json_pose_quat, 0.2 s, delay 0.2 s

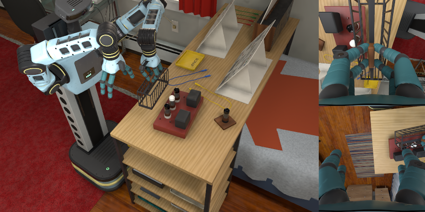R 459 -137 1197, 0 0 -100, 0 100 0, 112, tips 19 -66 131, 19 66 131, -19 66 131, -19 -66 131. L 446 87 1057, 1 1 -100, -98 -18 -1, 4, tips 19 9 130, 19 -11 131, -19 -11 131, -19 10 130. Base. Camera 1131 -704 1969, -44 53 -73, 81 59 -6
{"right": {"position": [0.459, -0.137, 1.197], "rotation": [0.001, 0.001, -1.000, 0.001], "gripper": 0.112, "thumb": [0.019, -0.066, 0.131], "index": [0.019, 0.066, 0.131], "middle": [-0.019, 0.066, 0.131], "ring": [-0.019, -0.066, 0.131]}, "left": {"position": [0.446, 0.087, 1.057], "rotation": [0.007, -0.770, 0.638, -0.003], "gripper": 0.004, "thumb": [0.019, 0.009, 0.130], "index": [0.019, -0.011, 0.131], "middle": [-0.019, -0.011, 0.131], "ring": [-0.019, 0.010, 0.130]}, "base": [0.000, 0.000, 0.000]}

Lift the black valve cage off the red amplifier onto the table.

{"left": {"position": [0.409, 0.066, 0.966], "rotation": [0.002, -0.770, 0.638, -0.001], "gripper": 0.000, "thumb": [0.019, -0.024, 0.107], "index": [0.019, 0.037, 0.085], "middle": [-0.019, 0.036, 0.085], "ring": [-0.019, -0.034, 0.087]}}
